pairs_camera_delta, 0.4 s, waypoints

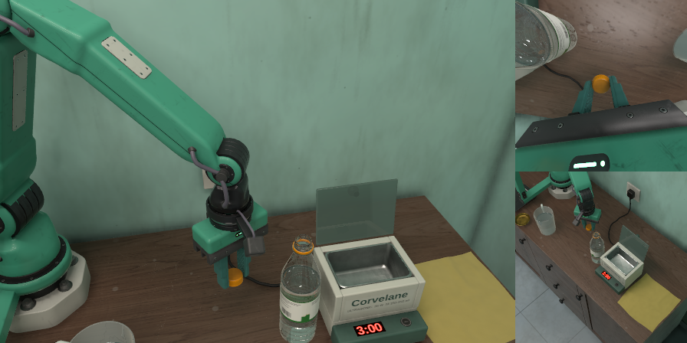R -40 170 717, 0 83 55, -78 35 -52, 30. Camera 652, -1 -83 -55

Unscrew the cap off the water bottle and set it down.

position x=-8 y=+71 z=+49 rotation rx=+0.0 ry=+1.3 rz=+0.8 grip=-30
